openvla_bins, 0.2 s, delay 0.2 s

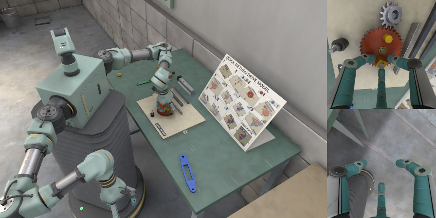R -152 374 939, 25 84 49, -83 44 -34, 75, tips 0 -46 147, 39 23 146, -39 22 146. L 26 0 1459, 18 62 76, 29 -77 56, 34, tips 0 25 146, 21 -13 146, -22 -12 146. Base. Camera 1057, -1 -72 -70

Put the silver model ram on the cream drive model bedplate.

128 128 128 128 128 128 135 128 128 128 128 128 128 128 128 128 128 110 113 128 129 129 64 128 128 128 128 128 128 128 128 128 128 128 128
